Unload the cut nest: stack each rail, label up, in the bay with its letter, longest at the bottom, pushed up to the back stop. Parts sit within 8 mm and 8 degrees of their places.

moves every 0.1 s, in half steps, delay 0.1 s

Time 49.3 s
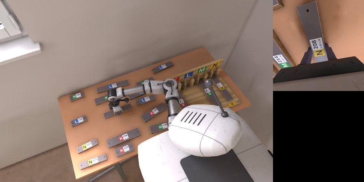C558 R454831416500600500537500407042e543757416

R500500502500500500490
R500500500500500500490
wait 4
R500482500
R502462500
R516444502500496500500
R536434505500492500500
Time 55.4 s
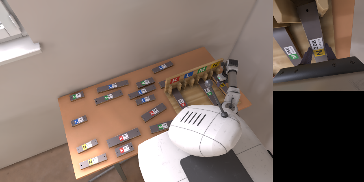C558 R647823460500600499593501536042e616758376

R498504506
hold
hold
hold
hold
R500480502502500500500
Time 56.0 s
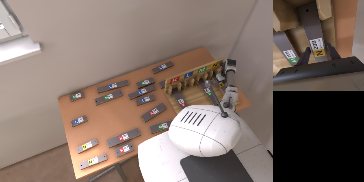C558 R646825462500600498593501536057e615759378

R496460502
R482442498502504500500
R460436495500508500500
R434438493500514500500
R414446491500518502510
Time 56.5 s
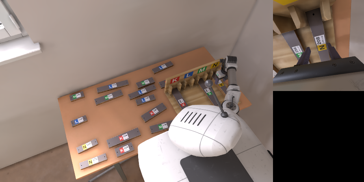C558 R642814462500600500594500534057e618753374

R404450491500520502500
R400448491498522500500
R400448491498522500500e502482496
R400448493500520502500
R402448493500520502500
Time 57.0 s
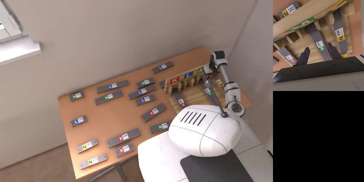C558 R614797459500600500599499513067e621746369

R402450493498522500500
R398456493498522500500
R396462490500522502500
R392472490500522502500
R392482490500524502500
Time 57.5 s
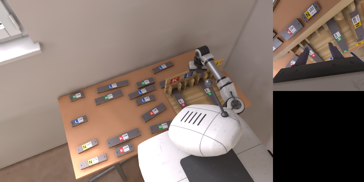C558 R589786458500600500600500495067e618740372

R390492492500524500500
R390498490498524500500
R390502490498524500500
R390502492500524502500
R390500492500524502500
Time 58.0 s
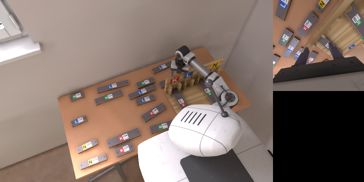C558 R559783455501600500596499473067e611737382

R390502490500524500500e455498545
R390508490500524500500
R390514492500524502500
R392522492500522502500
R394528490500522500500
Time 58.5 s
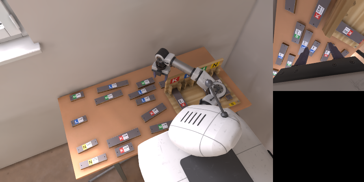C558 R529785453500600500588500452067e598735394

R396532492500522500500
R396534492500522500500
R396536492502524502500e427516541
R396536492502524502500e423522539
R396536492500522500500
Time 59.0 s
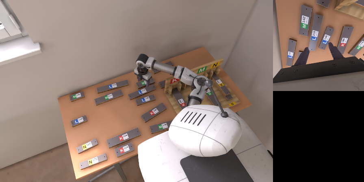C558 R500794451500600500576500434067e579737406

R394536492500522500500
R394536492500522502500
R396536492500522502500
R396536492502522502500
R394534492502522500500
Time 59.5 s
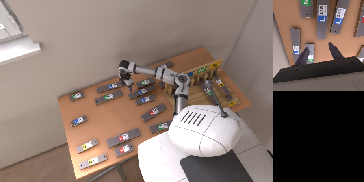C558 R472804448500600499560499420067e555742414

R394534492500522500500
R396536492500522502500
R406532495500520502500
R420528495500518500500
R448530495502512500500
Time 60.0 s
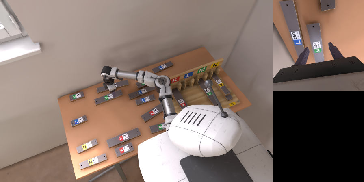C558 R444814446500600499542499409067e528748415

R474528498
R490516502
R498506502500500502500
hold
hold
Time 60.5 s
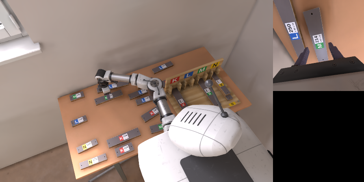C558 R436819446500600500537500407067e520751413

R500514500
R500530498
R502542498
R502544500
R502540500
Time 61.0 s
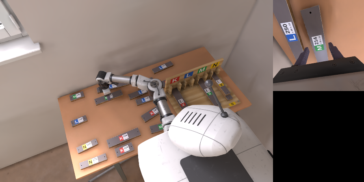C558 R436825445500600500537500407067e521754414

R498530500500500500460
R500518500500500500460
R500510500500500500460
hold
R500500500500500500460
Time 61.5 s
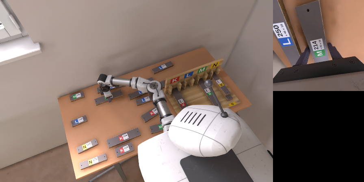C558 R436832445500600500537500407054e520757413

R500500500500500500490
R500500500500500500490
R500500500500500500490
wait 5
R500482500
R502460500
R518444498500496500500
R538438497500492500500
